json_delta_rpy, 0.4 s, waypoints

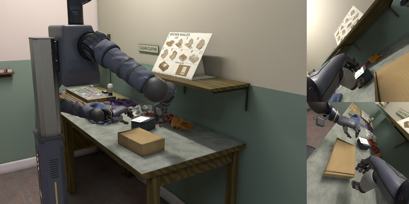R 402 -168 170, 0 0 -100, 24 97 0, 35, tips 15 22 124, 21 72 125, 4 73 125, -12 73 122, -27 75 109. L 363 102 124, 67 22 -71, -70 -14 -70, 28, tips 15 -24 124, 21 -67 125, 4 -68 126, -13 -68 122, -28 -69 109. Base. Camera -382 -1458 651, 49 84 -24, 86 -50 0

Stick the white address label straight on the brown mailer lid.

{"right": {"position": {"x": 0.4, "y": 0.5, "z": -0.1}, "rotation": {"roll": 0.1, "pitch": 0.1, "yaw": 0.1}, "grip": 0.38, "thumb": {"thumb_x": 0.1, "thumb_y": -0.7, "thumb_z": 0.1}, "index": {"index_x": 0.0, "index_y": 0.3, "index_z": 0.5}, "middle": {"middle_x": 0.0, "middle_y": 0.2, "middle_z": 0.1}, "ring": {"ring_x": 0.0, "ring_y": -0.1, "ring_z": 0.0}, "little": {"little_x": 0.0, "little_y": -0.2, "little_z": 0.0}}, "left": {"position": {"x": 30.0, "y": 59.7, "z": -1.9}, "rotation": {"roll": -0.6, "pitch": -10.9, "yaw": 11.3}, "grip": 0.14, "thumb": {"thumb_x": 0.6, "thumb_y": -8.3, "thumb_z": -1.5}, "index": {"index_x": 0.0, "index_y": 3.8, "index_z": -1.0}, "middle": {"middle_x": 0.0, "middle_y": 2.0, "middle_z": -0.5}, "ring": {"ring_x": 0.0, "ring_y": 0.6, "ring_z": 0.0}, "little": {"little_x": 0.0, "little_y": 0.4, "little_z": 0.1}}}
